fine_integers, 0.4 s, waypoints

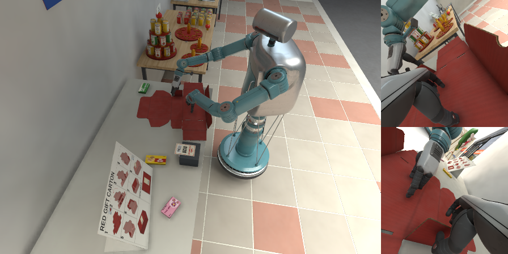R 626 -87 832, 13 6 -99, 35 93 10, 27, tips 16 18 107, 16 76 108, 6 43 74. L 515 17 797, 1 0 -100, -34 94 0, 47, tips 13 -5 125, 15 -91 126, 7 -43 73. Base. Camera 555 1197 1912, -3 -66 -75, -100 0 4
62640,-8678,83221,5518,29664,1225,2707,1569,1756,10676,1611,7578,10795,640,4348,7408,51487,1661,79691,-5423,30860,20,4696,1284,-543,12461,1482,-9149,12573,650,-4329,7326,0,0,0

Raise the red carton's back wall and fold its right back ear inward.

62478,-4096,80751,3245,29497,505,2678,1609,1773,10666,1607,7663,10815,640,4351,7359,50999,2287,77593,-5463,30954,27,5181,1520,-180,12471,1505,-9289,12566,652,-4330,7339,-1,1,0
